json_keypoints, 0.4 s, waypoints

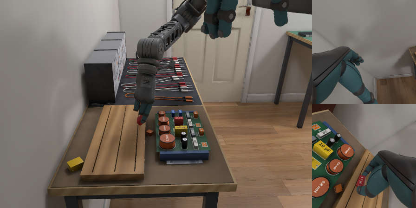R 425 -190 92, 16 -17 -97, 42 90 -9, 15, tips 15 26 124, 16 67 125, 6 45 63, -10 43 55. L 449 242 459, 0 0 -100, -100 0 0, 96, tips 15 12 123, 21 -106 124, 4 -106 125, -13 -107 122. Base. Camera 702 497 514, -38 -81 -45, -90 43 -1
{"right": {"points": [404.9, -168.9, 209.0, 417.3, -205.5, 94.1, 431.9, -174.2, 90.9], "thumb": [15.3, 26.5, 124.2], "index": [15.7, 67.3, 125.2], "middle": [6.1, 45.0, 63.0], "ring": [-10.0, 43.0, 55.3]}, "left": {"points": [448.8, 242.5, 579.3, 390.8, 242.4, 459.3, 506.8, 242.4, 459.3], "thumb": [15.1, 12.0, 123.1], "index": [21.1, -105.7, 124.2], "middle": [4.0, -106.2, 125.3], "ring": [-12.5, -106.9, 121.5]}, "base": [0.0, 0.0, 0.000]}

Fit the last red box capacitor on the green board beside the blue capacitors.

{"right": {"points": [384.6, -181.6, 214.2, 384.2, -204.5, 96.0, 384.4, -184.4, 93.8], "thumb": [16.3, 39.7, 121.0], "index": [17.4, 55.2, 121.8], "middle": [6.1, 44.2, 63.8], "ring": [-10.0, 42.2, 55.9]}, "left": {"points": [448.7, 242.5, 579.3, 390.7, 242.5, 459.3, 506.7, 242.5, 459.3]}, "base": [0.1, 0.1, 0.000]}
